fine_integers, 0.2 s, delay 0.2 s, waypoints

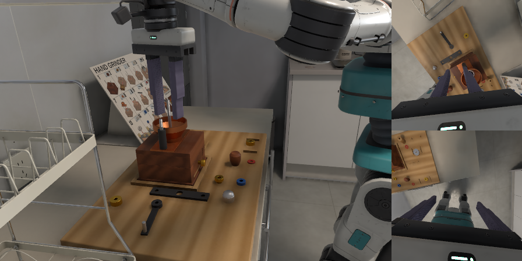R 305 7 347, 0 0 -100, 0 -100 0, 128. L 379 538 211, 0 0 -100, 100 -3 0, 41. Base. Camera -36 998 415, 56 -74 -38, -81 -58 -5
30477,666,34707,-31411,7,10,12800,37872,53818,21111,-22500,-21920,-28,4144,0,0,0

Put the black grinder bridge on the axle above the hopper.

30483,664,34706,-31412,6,4,12800,36986,53724,21150,-24159,-20077,-25,4144,-8,5,-1
